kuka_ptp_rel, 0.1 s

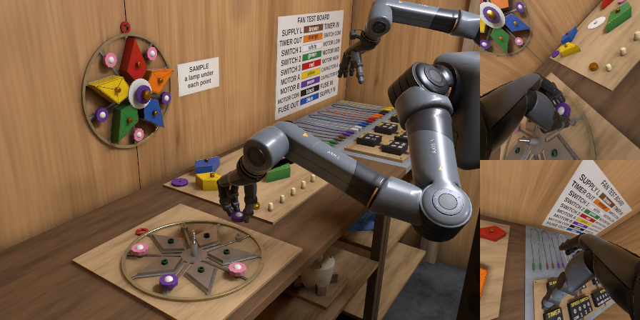R joints 97 38 -68 80 -112 83 -118, 604 53 283, 0 0 -100, 100 0 0, 96, tips 17 -13 122, 29 106 123, 6 107 125, -18 107 121. L joints -50 17 62 131 68 -74 -18, 150 601 77, 1 0 -100, -93 -36 -1, 29, tips 17 -22 124, 25 -67 124, 6 -68 125, -14 -43 56. Torso joints 614. Base. Camera -774 895 586, 89 -28 -36, -30 -95 0

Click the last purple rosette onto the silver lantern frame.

L: PTP_REL {A1 0.10, A2 -0.09, A3 -0.77, A4 -0.71, A5 -0.43, A6 0.27, A7 -0.51}
L: GRIP(14.1)
L: SET_thumb({thumb_x -0.1, thumb_y 1.1, thumb_z 0.0})
L: SET_index({index_x 0.0, index_y -1.0, index_z 0.0})
